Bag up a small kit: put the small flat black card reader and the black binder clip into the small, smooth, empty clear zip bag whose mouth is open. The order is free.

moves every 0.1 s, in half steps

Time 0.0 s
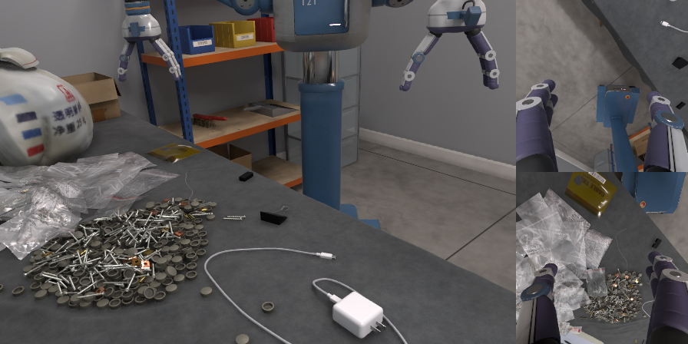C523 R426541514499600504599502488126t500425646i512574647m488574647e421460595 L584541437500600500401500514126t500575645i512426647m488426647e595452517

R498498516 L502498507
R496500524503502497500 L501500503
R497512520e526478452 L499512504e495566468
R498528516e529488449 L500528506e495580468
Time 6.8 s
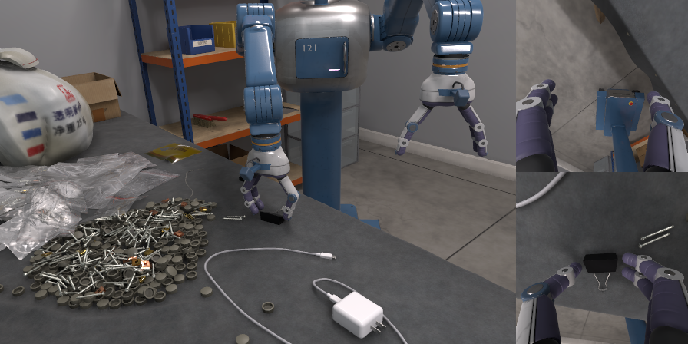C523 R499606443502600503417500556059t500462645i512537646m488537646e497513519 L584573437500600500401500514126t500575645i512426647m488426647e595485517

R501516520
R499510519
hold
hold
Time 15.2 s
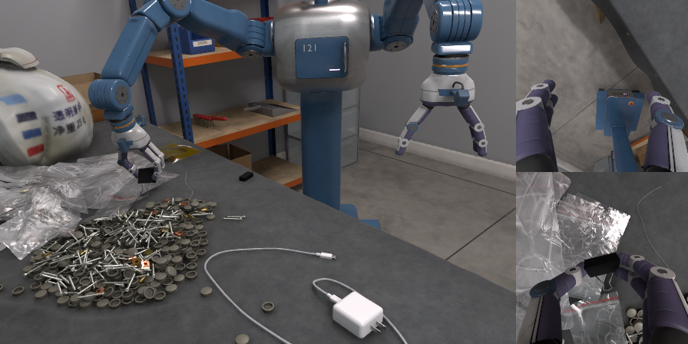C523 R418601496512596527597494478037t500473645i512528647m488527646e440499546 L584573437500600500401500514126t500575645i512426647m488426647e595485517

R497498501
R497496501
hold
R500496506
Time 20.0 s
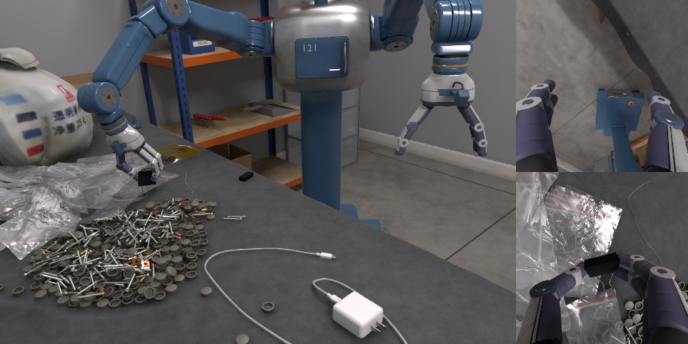C523 R418601493524594523595482474037t500473645i512528647m488527646e438503545 L584573437500600500401500514126t500575645i512426647m488426647e595485517

R499498508497500501500
R502500507495500502500
R501500509492500504500
R499498508492500504500
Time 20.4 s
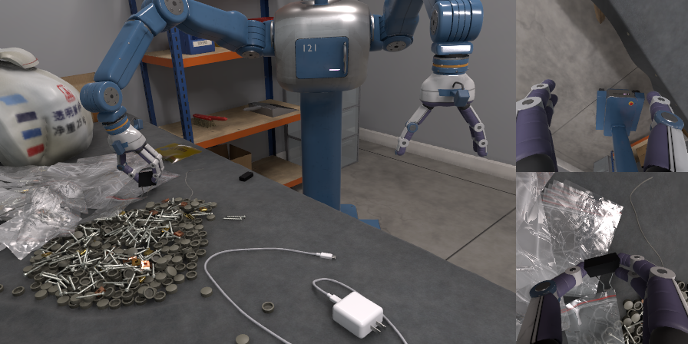C523 R419602493522596519595483475037t500473645i512528647m488527646e437502546 L584573437500600500401500514126t500575645i512426647m488426647e595485517

R499498508495500502500
hold
R500496506
hold
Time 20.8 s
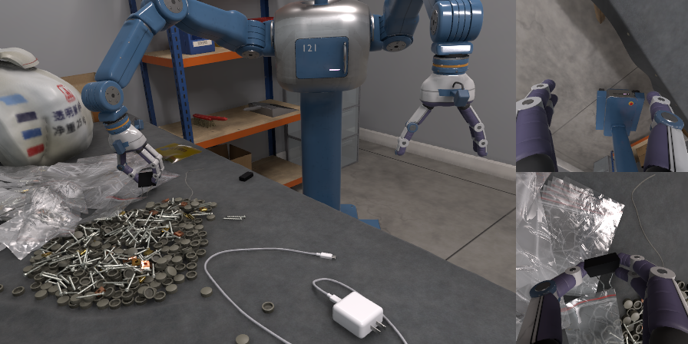C523 R419602493522596518595483476037t500473645i512528647m488527646e437501547 L584573437500600500401500514126t500575645i512426647m488426647e595485517

hold
hold
hold
hold
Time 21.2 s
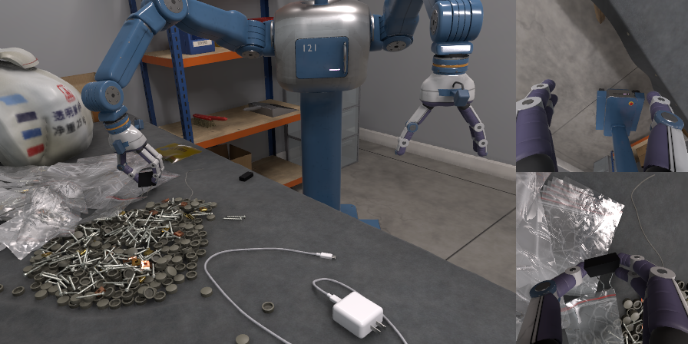C523 R419602493522596518595483476037t500473645i512528647m488527646e437501547 L584573437500600500401500514126t500575645i512426647m488426647e595485517

hold
hold
hold
hold
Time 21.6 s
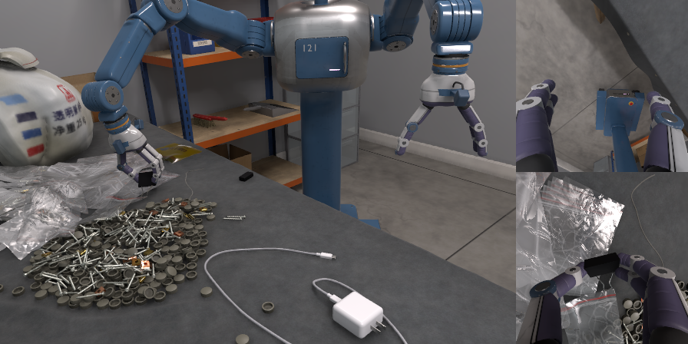C523 R419602493522596518595483476037t500473645i512528647m488527646e437501547 L584573437500600500401500514126t500575645i512426647m488426647e595485517

hold
hold
hold
hold
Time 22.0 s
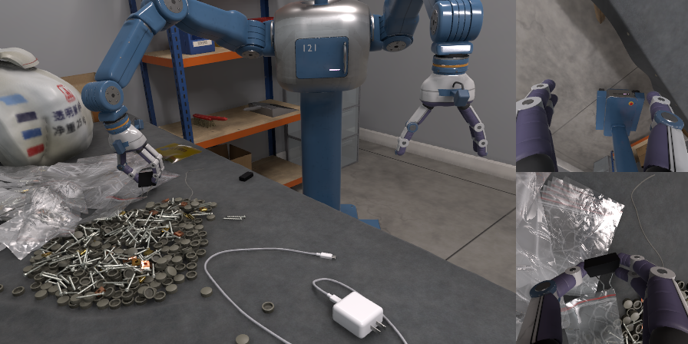C523 R419602493522596518595483476037t500473645i512528647m488527646e437501547 L584573437500600500401500514126t500575645i512426647m488426647e595485517

hold
hold
hold
hold
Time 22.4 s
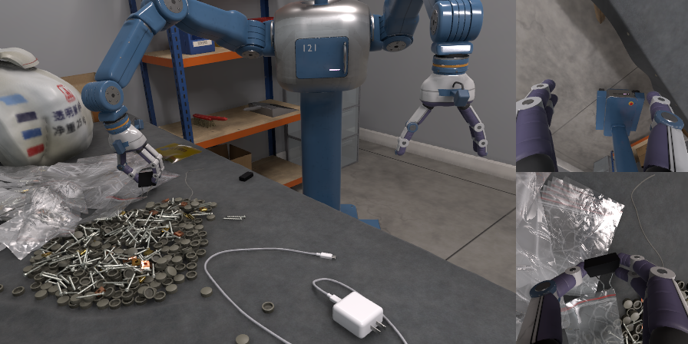C523 R419602493522596518595483476037t500473645i512528647m488527646e437501547 L584573437500600500401500514126t500575645i512426647m488426647e595485517

hold
hold
hold
hold
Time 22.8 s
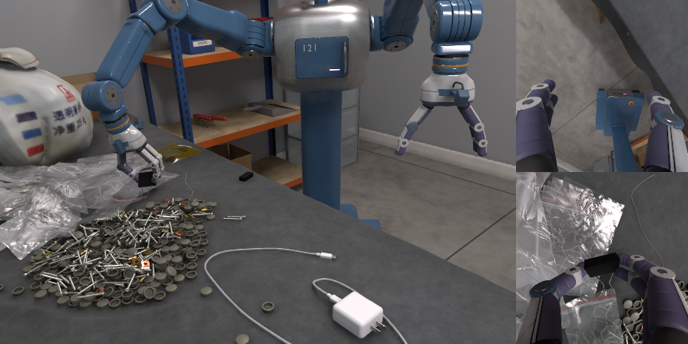C523 R419602493522596518595483476037t500473645i512528647m488527646e437501547 L584573437500600500401500514126t500575645i512426647m488426647e595485517

hold
R499496508497500501500
R499496508496500505500
R499496508496500505500
R498496506496500505500
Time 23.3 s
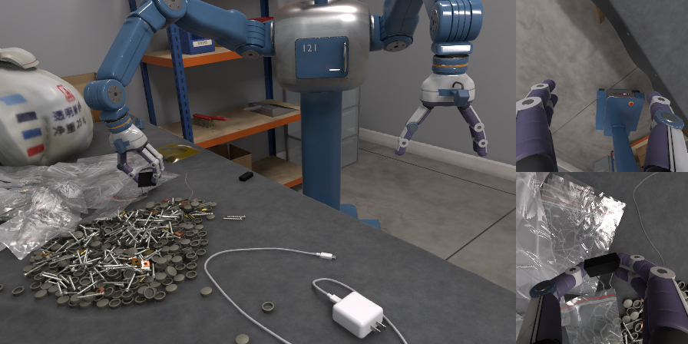C523 R419602493520597515596484477037t500473645i512528647m488527646e436499549 L584573437500600500401500514126t500575645i512426647m488426647e595485517

R499498504496500505500
R499498504494500506500
R499498504494498506500
R499498504496500505500
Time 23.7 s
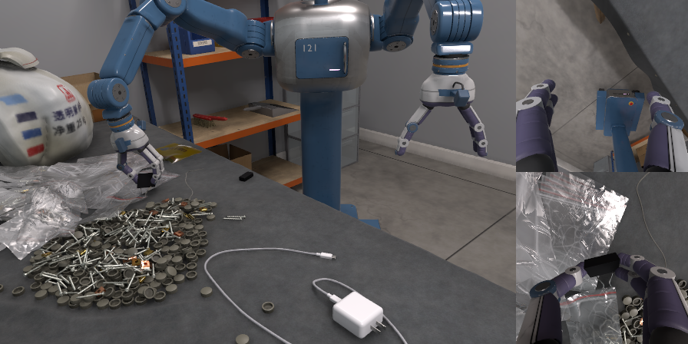C523 R418603492517598512596486478037t500473645i512528647m488527646e436498550 L584573437500600500401500514126t500575645i512426647m488426647e595485517

R498498506499500504500
hold
R500496506
hold
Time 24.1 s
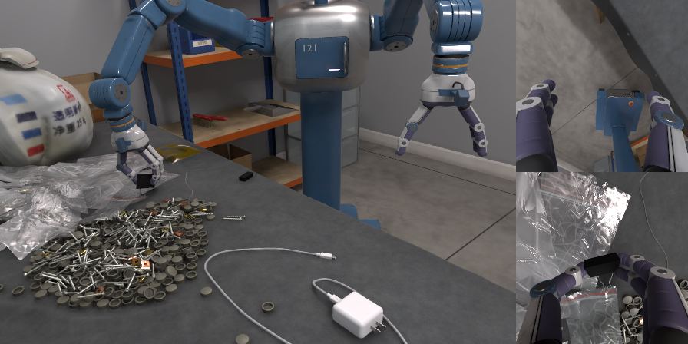C523 R418603491515598511597488479037t500473645i512528647m488527646e436498550 L584573437500600500401500514126t500575645i512426647m488426647e595485517

R499496508
hold
hold
hold
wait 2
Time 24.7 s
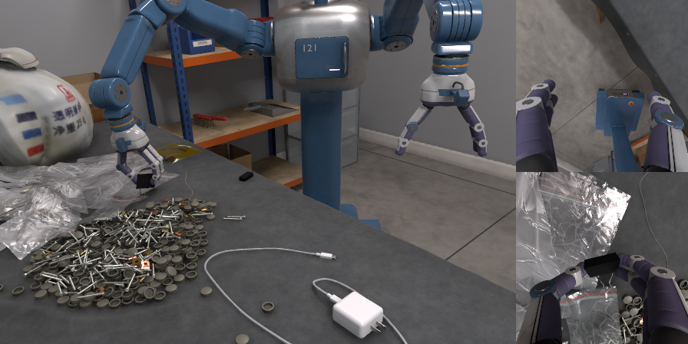C523 R418603491515598511597488479037t500473645i512528647m488527646e436498550 L584573437500600500401500514126t500575645i512426647m488426647e595485517

hold
R498496506497502503500
R495496502494504504500
R493496502492506505500
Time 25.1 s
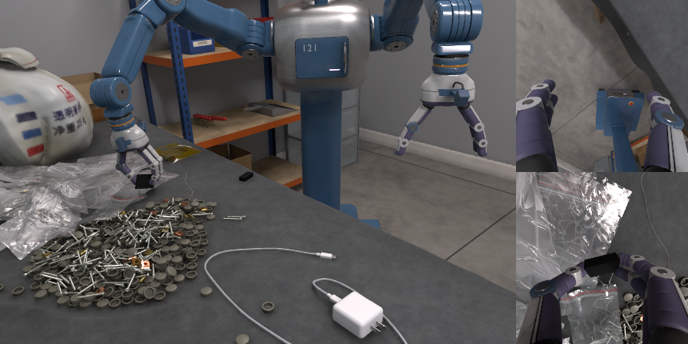C523 R418603491514599508597488478037t500473645i512528647m488527646e436497551 L584573437500600500401500514126t500575645i512426647m488426647e595485517

R491496501490506505500
R490496503490506505500
R488498504490508503500
R487498506491506501500
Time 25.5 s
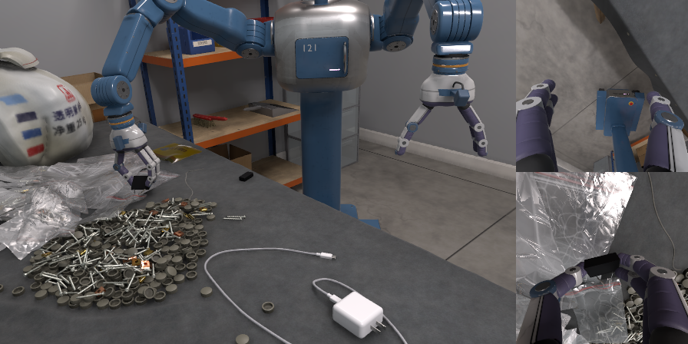C523 R416603489511599500596489474037t500473645i512528647m488527646e434496554 L584573437500600500401500514126t500575645i512426647m488426647e595485517

R487498508491506501500
R485498507493504502500
R483498506495502502500
R483498506
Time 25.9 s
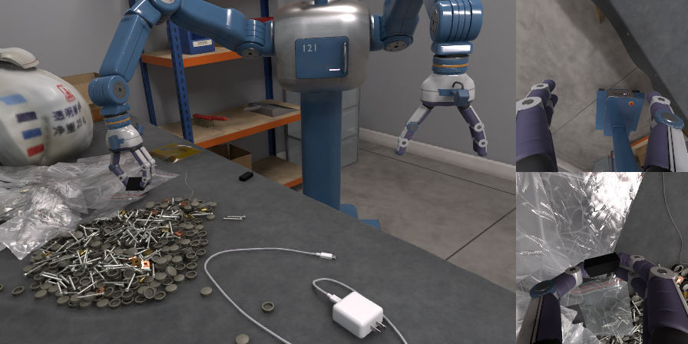C523 R412603489510599494596488473037t500473645i512528647m488527646e431497557 L584573437500600500401500514126t500575645i512426647m488426647e595485517

R483498506497502501500
R485498507496500501500
R487498508
R487496508497502501500
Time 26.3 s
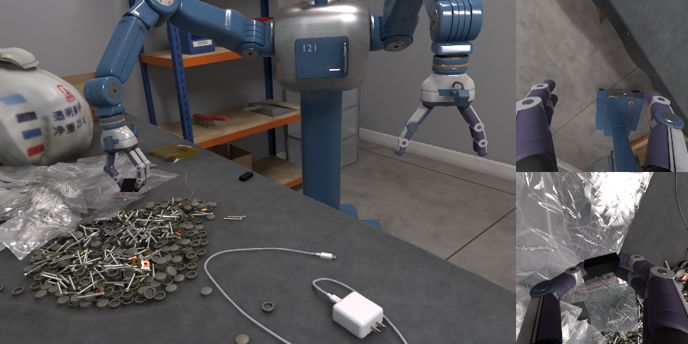C523 R409604488511599492596488473037t500473645i512528647m488527646e430498558 L584573437500600500401500514126t500575645i512426647m488426647e595485517

R489496507
R493496508
R497496509
hold
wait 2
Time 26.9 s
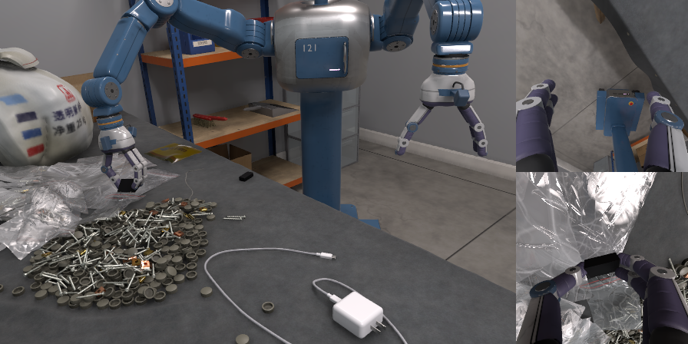C523 R408604488510599491595488473037t500473645i512528647m488527646e430499558 L584573437500600500401500514126t500575645i512426647m488426647e595485517

hold
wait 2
R502496505500500513500
R504496501501500522500
R500496500500500517500
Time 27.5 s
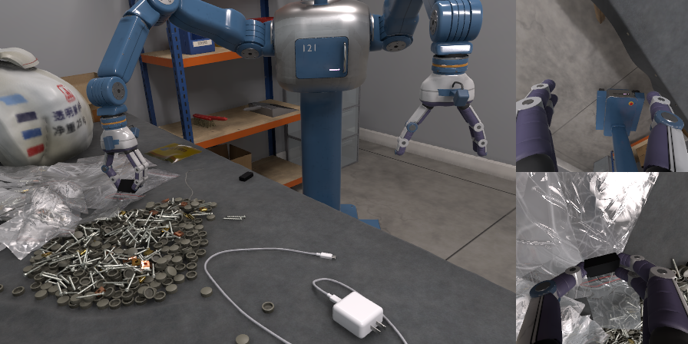C523 R408604487504599491596493473037t500473645i512528647m488527646e431497557 L584573437500600500401500514126t500575645i512426647m488426647e595485517

R498498499
R497498501
R496498501
R495498502498500495500
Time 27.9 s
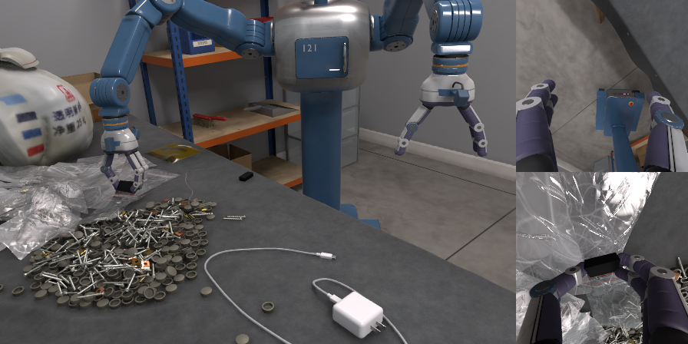C523 R407604485500600491596498473037t500473645i512528647m488527646e433497555 L584573437500600500401500514126t500575645i512426647m488426647e595485517

R496500505498500489500
R494502506497502486500
R493502508496502488500
R495500509498502493500
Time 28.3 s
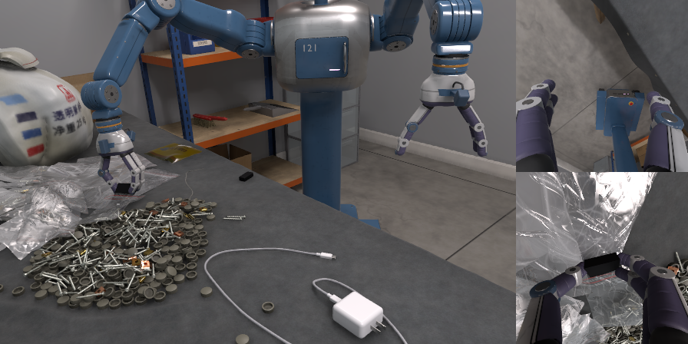C523 R406605484509599488596489473037t500473645i512528647m488527646e431500555 L584573437500600500401500514126t500575645i512426647m488426647e595485517

hold
hold
hold
hold
hold
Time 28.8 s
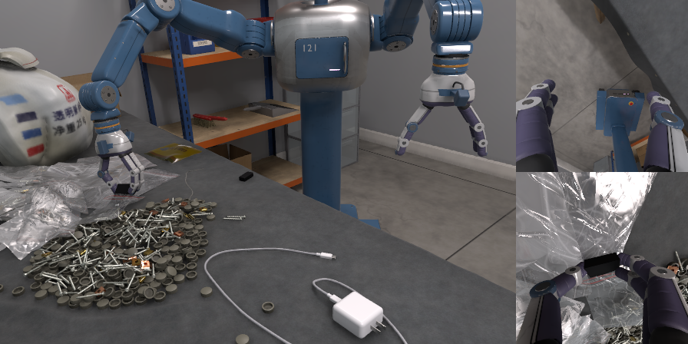C523 R406605484510599488596487473037t500473645i512528647m488527646e431501555 L584573437500600500401500514126t500575645i512426647m488426647e595485517

hold
hold
hold
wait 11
Ri500493498
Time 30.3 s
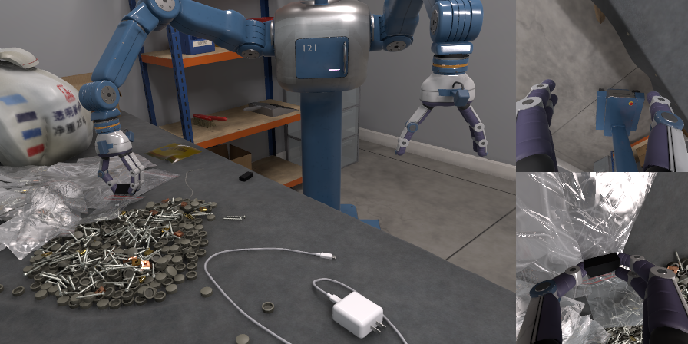C523 R406605484510599488596487473037t500473645i512528647m488527646e431501555 L584573437500600500401500514126t500575645i512426647m488426647e595485517

Rt500501499i500499499m500500499
Rt500492500i500506500m500507500
Rt500489500i500508500m500510500
Rt500488500i500509500
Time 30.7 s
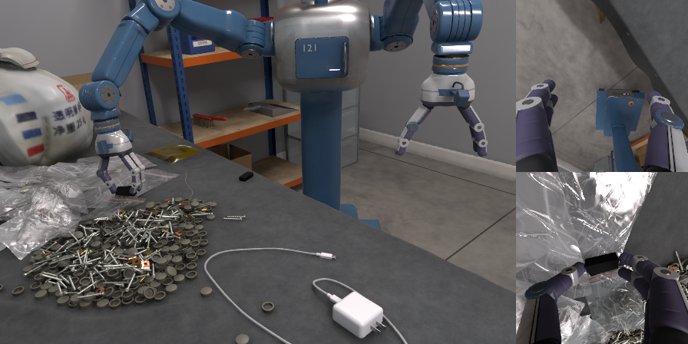C523 R406605484510599488596487473051t500466645i512534647m488533646e431501555 L584573437500600500401500514126t500575645i512426647m488426647e595485517

Rt500494500i500505500
hold
hold
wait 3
R501494509t500499500i500501500m500502500
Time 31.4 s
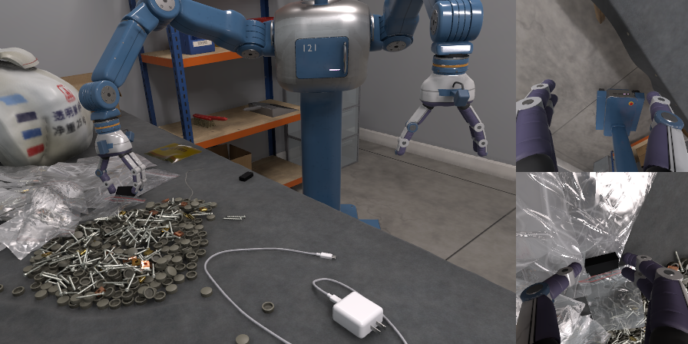C523 R406605484510599488596487473058t500462645i512537647m488536646e431501555 L584573437500600500401500514126t500575645i512426647m488426647e595485517

R500484511t500487500i500513500m500514500
R500472513t500475500i500525500m500525500
R500466513t500470501i500532500m500532500
R499466515t500479501
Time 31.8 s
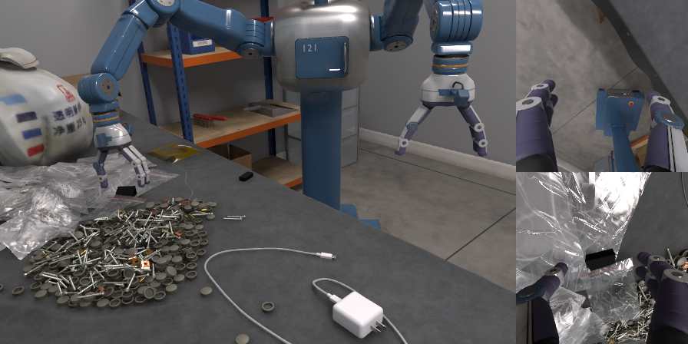C523 R406600485510599488596487473111t500436646i512563648m488563647e431498557 L584573437500600500401500514126t500575645i512426647m488426647e595485517

R501468515
R500470513502504501500t500493499
R499478508506518502500
R497484501511536506500t500497499
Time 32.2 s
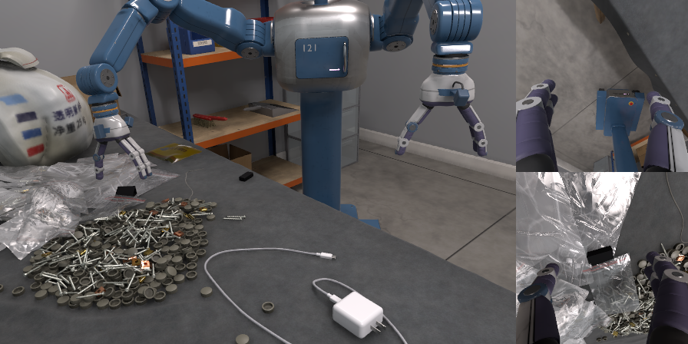C523 R406596485508599490593489465126t500427646i512571647m488571647e431496559 L584573437500600500401500514126t500575645i512426647m488426647e595485517

R497488497514552509500t500500499
R496492492513562511500t500501500
R495494490512568515500
R495496490511574517500
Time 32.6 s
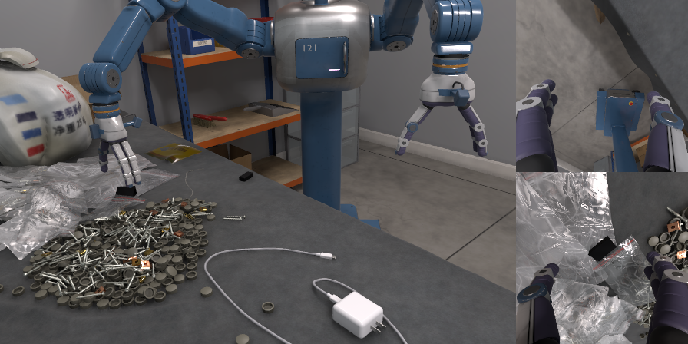C523 R405594482496600498567502426126t500427645i512571647m488571647e436495552 L584573437500600500401500514126t500575645i512426647m488426647e595485517

R495498490508578520500
R496502488503578522500
R496504488500578523500
R493504489497574525500
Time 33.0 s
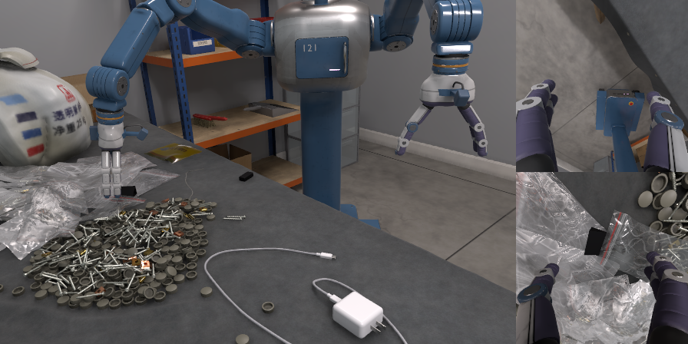C523 R403595478481598507516510402126t500427646i512571647m488571647e443497543 L584573437500600500401500514126t500575645i512426647m488426647e595485517

R495506492493568525500
R496506492492562523500
R496508494491554520500
R496510499491542518500
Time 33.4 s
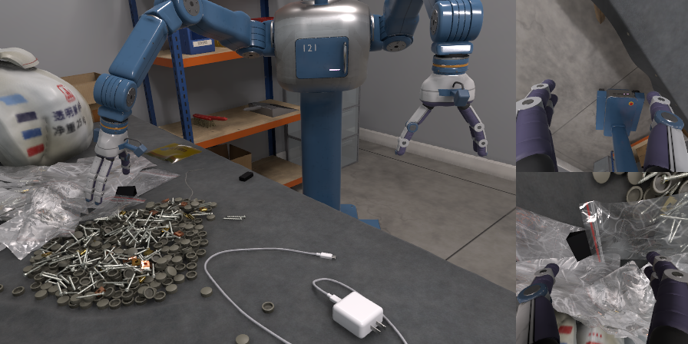C523 R402598474470595512472504404126t500427646i512571647m488571647e449501537 L584573437500600500401500514126t500575645i512426647m488426647e595485517

R497514503494524511500
R498516506
R500518506
R501520509
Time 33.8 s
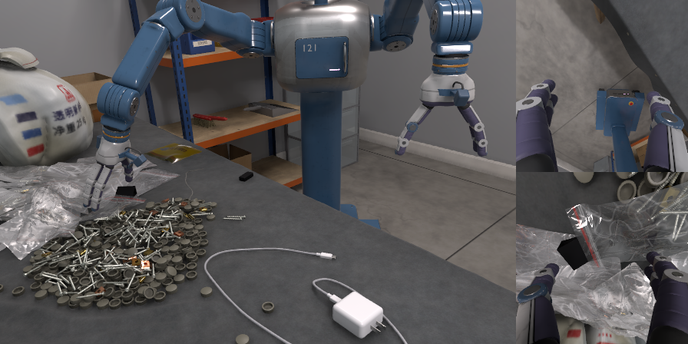C523 R402602474469594513466501406126t500427646i512571647m488571647e450505535 L584573437500600500401500514126t500575645i512426647m488426647e595485517

R499516508
R499514508
R499512508
R501510509
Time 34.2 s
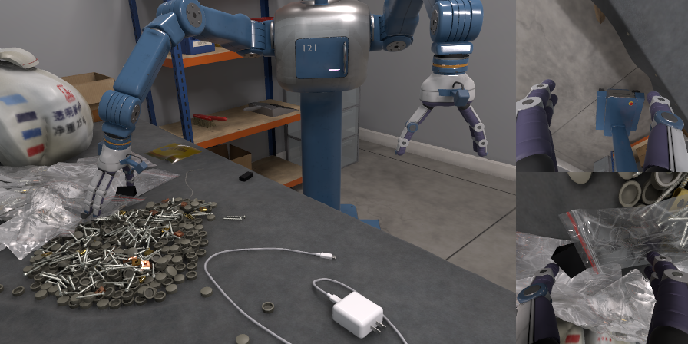C523 R402606474469594512466501406126t500427646i512571647m488571647e450507533 L584573437500600500401500514126t500575645i512426647m488426647e595485517

hold
hold
R498496510
hold
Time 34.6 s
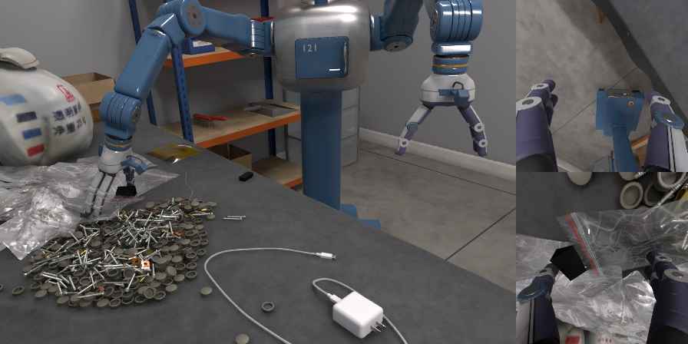C523 R402606474469594512466501406126t500427646i512571647m488571647e450508533 L584573437500600500401500514126t500575645i512426647m488426647e595485517

hold
hold
hold
hold
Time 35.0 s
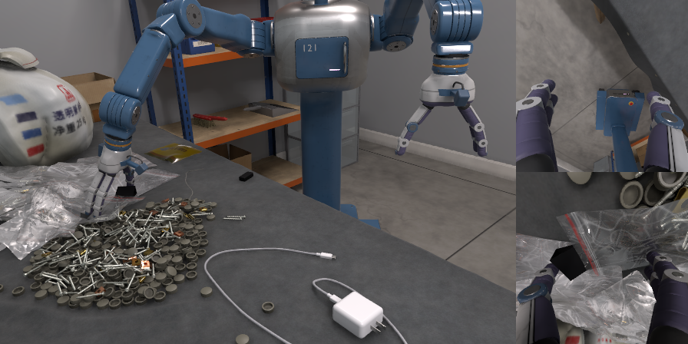C523 R402607474469594512466501406126t500427646i512571647m488571647e450508533 L584573437500600500401500514126t500575645i512426647m488426647e595485517

hold
hold
hold
hold
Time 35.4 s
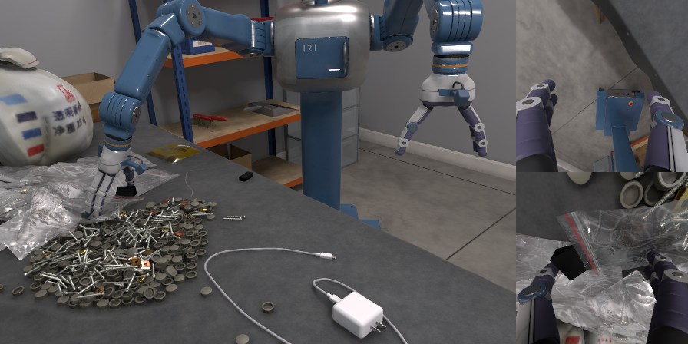C523 R402607474469594512466501406126t500427646i512571647m488571647e450508533 L584573437500600500401500514126t500575645i512426647m488426647e595485517

hold
hold
hold
hold
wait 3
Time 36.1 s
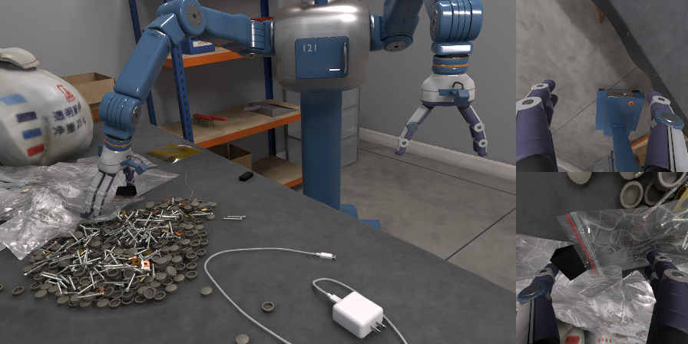C523 R402607474469594512466501406126t500427646i512571647m488571647e450508533 L584573437500600500401500514126t500575645i512426647m488426647e595485517

hold
hold
hold
hold
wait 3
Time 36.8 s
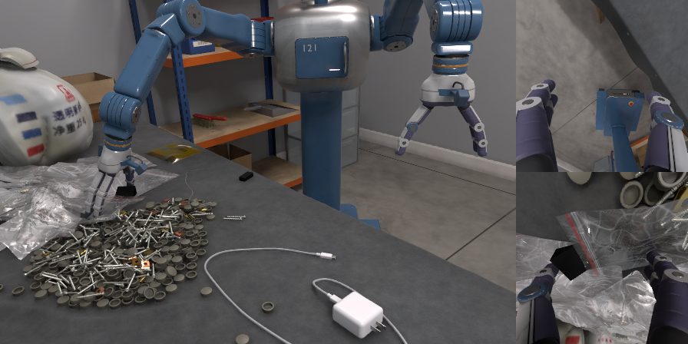C523 R402607474469594512466501406126t500427646i512571647m488571647e450508533 L584573437500600500401500514126t500575645i512426647m488426647e595485517

hold
hold
hold
hold
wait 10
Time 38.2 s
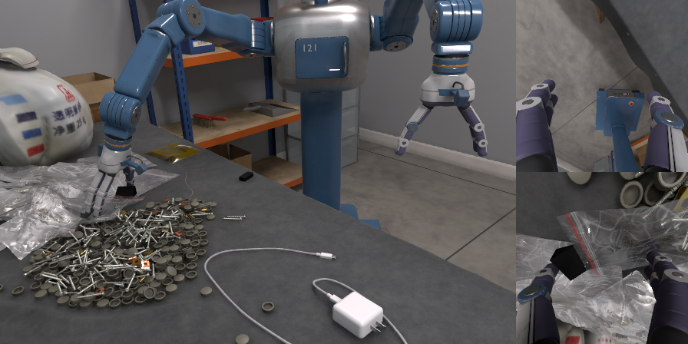C523 R402607474469594512466501406126t500427646i512571647m488571647e450508533 L584573437500600500401500514126t500575645i512426647m488426647e595485517

hold
hold
hold
hold
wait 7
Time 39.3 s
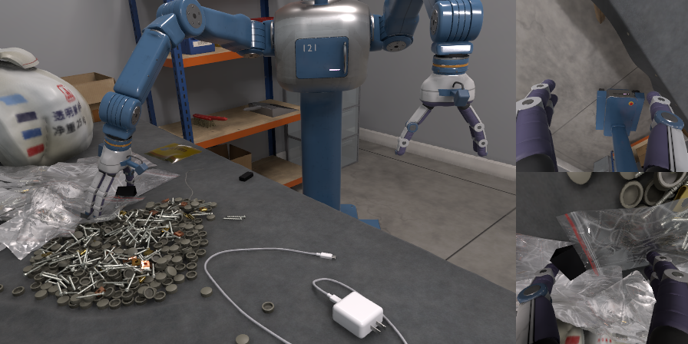C523 R402607474469594512466501406126t500427646i512571647m488571647e450508533 L584573437500600500401500514126t500575645i512426647m488426647e595485517

hold
hold
hold
hold
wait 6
